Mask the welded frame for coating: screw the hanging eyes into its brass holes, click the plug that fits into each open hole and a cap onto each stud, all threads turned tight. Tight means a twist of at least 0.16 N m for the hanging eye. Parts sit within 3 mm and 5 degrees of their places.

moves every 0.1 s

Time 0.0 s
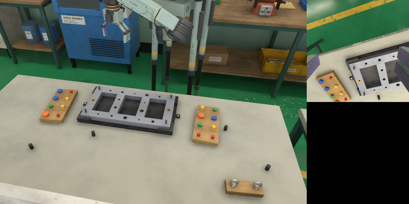C540 R451635532500600500588500453120e529613510

hold
B501501500
B502505500
B505511500
B507516500
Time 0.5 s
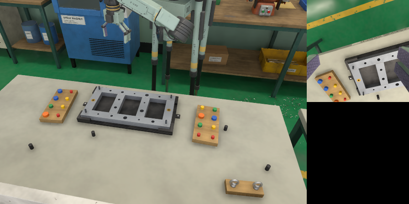C540 R452635530500600500588500453120e531613508

B510521500
B512525500
B514529499
B516534499
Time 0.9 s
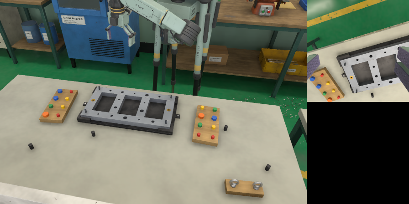C540 R459635521500600500588500453120e537613499

B517537500
B518540500
B519541500
B520543499
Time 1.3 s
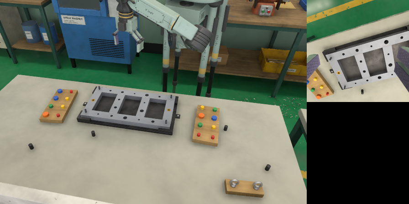C540 R470635507500600500588500453120e548613484

B521544499
B521545500
B520544500
B520543500
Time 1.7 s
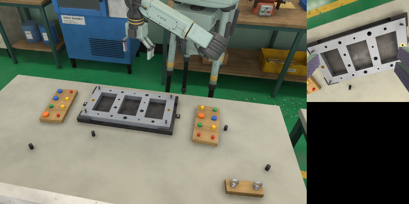C540 R480635492500600500588500453120e560613468

B519541499
B519539500
B517535500
B515533500
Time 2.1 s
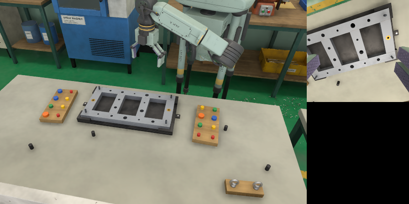C540 R492635476500600500588500452120e571613453

B513529499
B511524500
B510520500
B507515500
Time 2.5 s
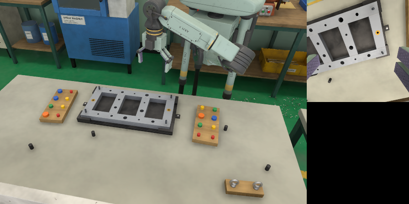C540 R499635467500600500588500452120e578613444

B504510500
hold
hold
hold
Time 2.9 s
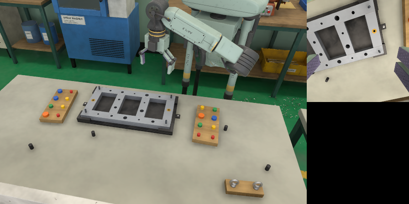C540 R501635464500600500588500452120e580613442

hold
hold
R507495492500492500460
R514491483500484500460
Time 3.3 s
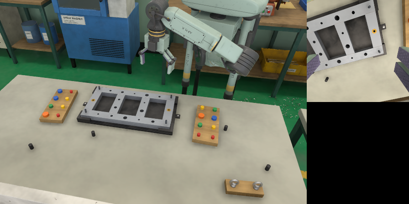C540 R502635463500600500590500456120e581613442

R524492471500480500460
R532497463500480500460e536501508
R535501459500481500460e544495515
R536503457500481500460e542495517
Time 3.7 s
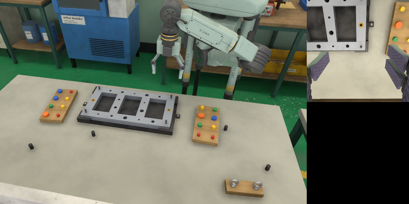C540 R514633449500600500599500483091e595612446

R536504458500480500460e534502513
R536506458500480500460e529507510
R537507457499480499460
R536507458499481499465
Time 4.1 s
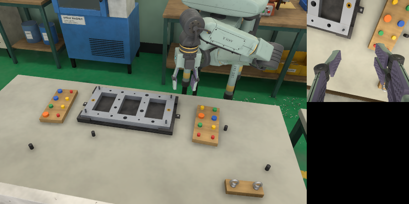C540 R529635431499600501599500512054e608614451

R536509457499480499500e520505509
R535511457500480500500e519494515
R534511459500481500500e515492515
R536511458499480500500
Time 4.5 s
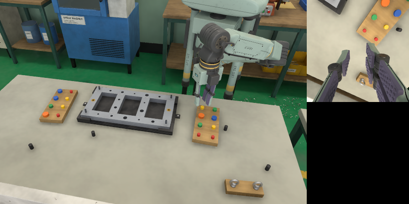C540 R543639416500600501593500536028e616613456

R535512458499481499500
R535514457499480499500
R534515458499480500500
R534517459499480500500
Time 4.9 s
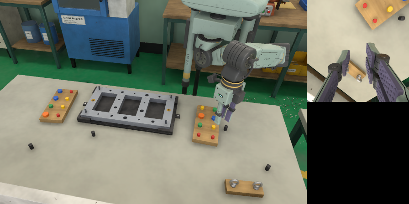C540 R559645396500600501577500564028e618616456

R533518460499481499500
R533520460499480499500
R533522459499480500500
R533524460499480500500
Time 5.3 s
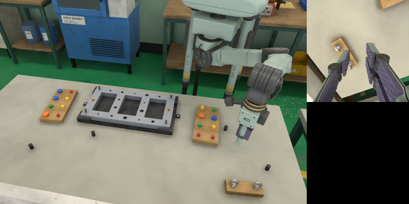C540 R574653380500600501555500583028e617620453

R531528462499480499500
R527531464499481499500
R524536468499481499500
R520539473499481500500
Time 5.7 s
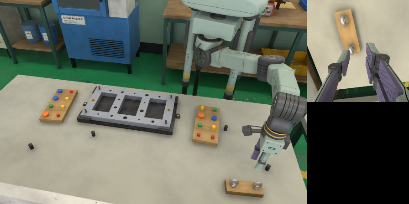C540 R586666365500600501530499595028e613627448

R513536483499484500500
R506528491499487499500
R500516496499493499500
hold
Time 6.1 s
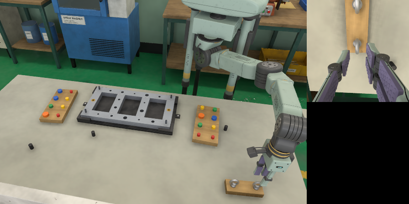C540 R590678360500600501511499599028e612633446

R499501500499500500500
hold
hold
R498511499
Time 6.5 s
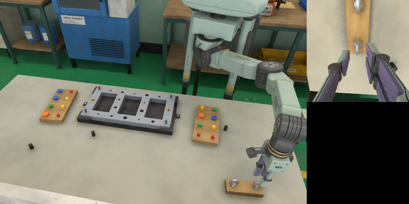C540 R590678360500600500511500599028e613633446

R497522499
R498525500
R499519500500500500472
R500512500
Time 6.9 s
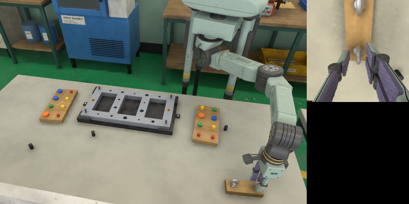C540 R589686360500600500511500599028e614637446

R500508500
hold
hold
hold
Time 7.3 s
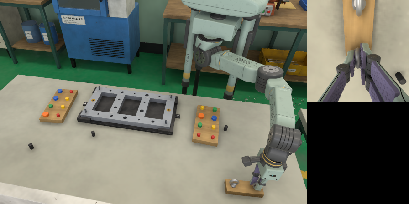C540 R589688360500600500511500599008e614638446

hold
hold
R500489501
R498479503500499500500
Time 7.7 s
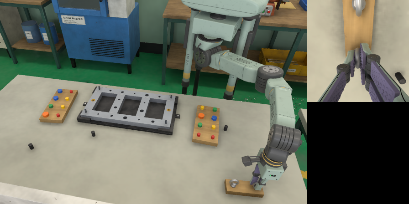C540 R589688360500600500511500599007e614637446

R491473513500496500500
R481476525500494500500
R473480536500493500500
R469485543501492501500
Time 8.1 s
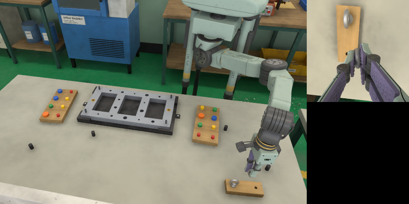C540 R583677369501600499504501600007e619631451

R466489546501492501500
R466492547501492501500
R466493547502493500500
R465494548502493500500
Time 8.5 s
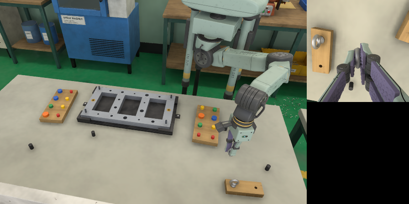C540 R569673388501600499493501600007e626627457

R464495548501492501500
R465496547501492501500
R466496546501492501500
R464497548501492501500
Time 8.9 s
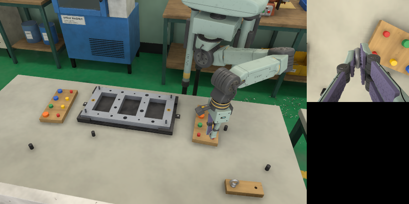C540 R556672405500600499483501599007e627622460

R464498548501492500500
R465499548501493500500
R464500548501493501500e490500491
R465501548501493501500e487502488
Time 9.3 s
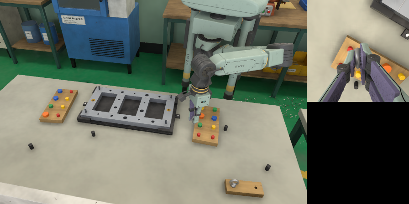C540 R539671427500600499471501596007e623618459

R465502548501492501500e482506483
R464503548501492500500e477504481
R465505547501492500500e473501481
R467507544501493500500e470506478
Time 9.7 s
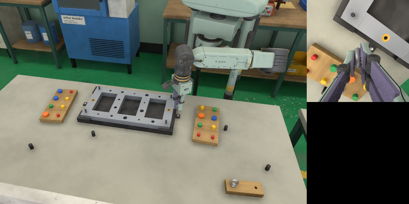C540 R525672447501600500461501592007e615619452

R474509535500494501500e474508481
R482511523500495501500
R491508512
hold
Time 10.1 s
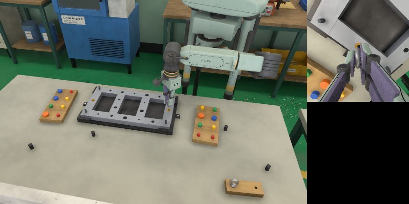C540 R517676458500600499454501589007e606620447

hold
hold
R500505500
R500511500
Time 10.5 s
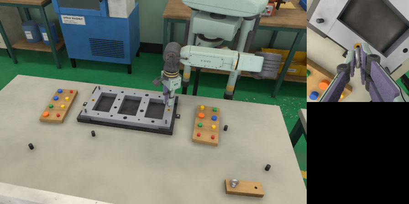C540 R517677458500600500454500589007e606621447

R500512500
R500509500
R500508500
R500507500
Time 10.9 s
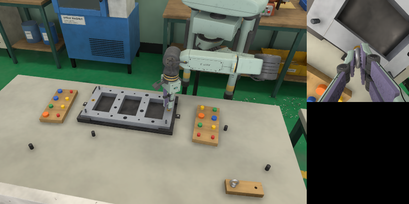C540 R517681458500600500454500589007e606622446

R500506500
R500505500
R500503500
hold
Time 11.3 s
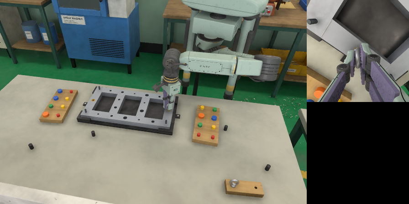C540 R517683458500600500454500589007e606623446

hold
R500501500500508500500
R500501500500518500500
R500501500500532500500
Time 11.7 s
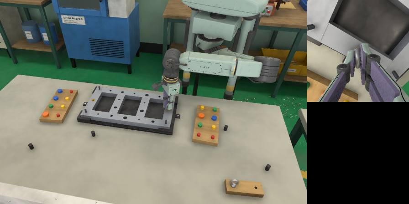C540 R517683458500600500470500595007e606625445

R500501500500544500500
R500501500500551500500
R500501500500553500500
R500501500500553500500
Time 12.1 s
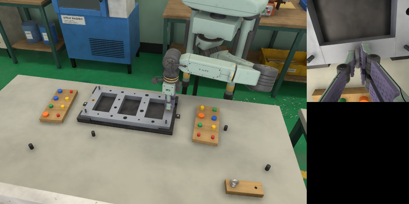C540 R517683458500600500539500592007e605633442

R500501500500553500500e498514496
R500501500500553500500e499505499
R500501500500553500500
R500501500500552500500e500498501
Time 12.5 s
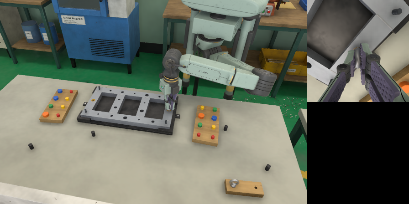C540 R517683458500600500592500540007e605637441

R500501500500552500500
R500501500500553500500e501497501
R500501500500552500500e500497501
R500501500500552500500
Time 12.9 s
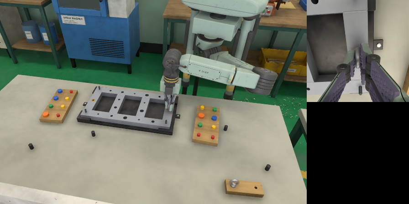C540 R517683458500600500597500474007e605636441

R500501500500551500500e500500500
R500501500500551500500e500499500
R500501500499551500500
R500501500500552500500
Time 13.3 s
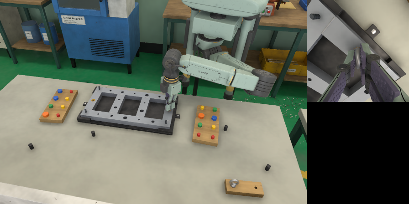C540 R517684458500600500546500411007e604638441

R500501500500549500500
R500501500500531500500
hold
hold
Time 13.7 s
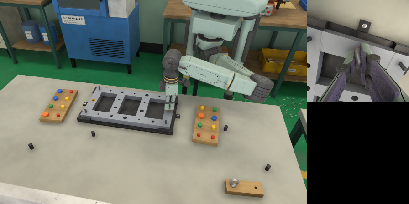C540 R517684458500600500510500401007e603643439

hold
R500501500500497500534
R500500500500493500500
R500499500500486500500
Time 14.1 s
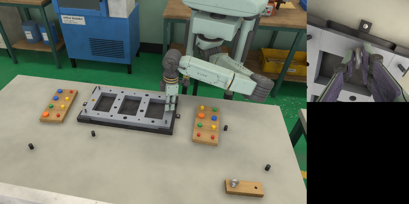C540 R517684458500600500514500401014e603643439

R500499500500477500500e504484504
R500500500500463500500e508465510
R500500500500450500500
R500499500500444500500
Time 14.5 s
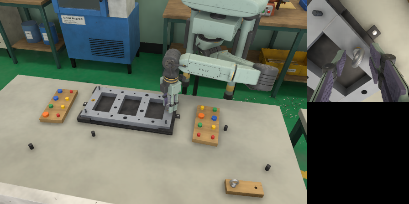C540 R517684458500600500568500426042e605632442

R500500500500443500500e503483506
R500500500500442500500
R500500500500443501500
R500499499500443500500e503481508
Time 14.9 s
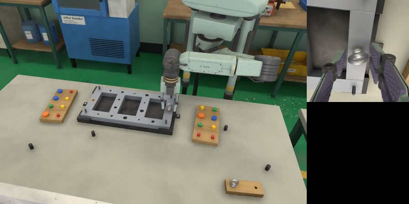C540 R517684458500600500600500501042e606624446

R500499500500443500500e501495502
R500500500500443500500e501500500
R500501500500443500500e501505498
R500500500500443500500e501498501
